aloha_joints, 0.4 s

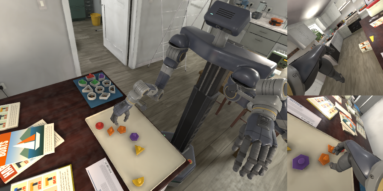R joints -7 29 -9 98 -13 -94 26, 542 -131 72, 0 0 -100, 97 -23 0, 35, tips 15 22 124, 24 72 126, 6 72 126, -10 40 66, -21 39 59. L joints 75 93 -45 109 59 -90 43, 489 383 409, 40 15 -91, -85 -31 -42, 96, tips 15 12 123, 21 -106 124, 4 -106 125, -13 -107 122, -28 -104 102. Torso joints 657. Base. Camera 880 356 821, -53 -52 -67, -77 63 12
[1.302, 1.630, -0.786, 1.896, 1.036, -1.574, 0.746, 1.00, 0.015, 0.012, 0.123, 0.021, -0.106, 0.124, 0.004, -0.106, 0.125, -0.013, -0.107, 0.122, -0.028, -0.104, 0.102, -0.124, 0.511, -0.165, 1.705, -0.224, -1.634, 0.445, 0.36, 0.015, 0.022, 0.124, 0.024, 0.072, 0.126, 0.006, 0.072, 0.126, -0.010, 0.040, 0.066, -0.021, 0.039, 0.059, 0.657, 0.000, 0.000, 0.000]

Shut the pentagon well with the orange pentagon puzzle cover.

[1.302, 1.630, -0.786, 1.896, 1.037, -1.574, 0.746, 1.00, 0.015, 0.012, 0.123, 0.021, -0.106, 0.124, 0.004, -0.106, 0.125, -0.013, -0.107, 0.122, -0.028, -0.104, 0.102, -0.157, 0.492, -0.183, 1.659, -0.243, -1.581, 0.496, 0.36, 0.015, 0.022, 0.125, 0.024, 0.072, 0.126, 0.006, 0.073, 0.126, -0.010, 0.040, 0.065, -0.021, 0.039, 0.059, 0.657, 0.000, 0.000, 0.000]
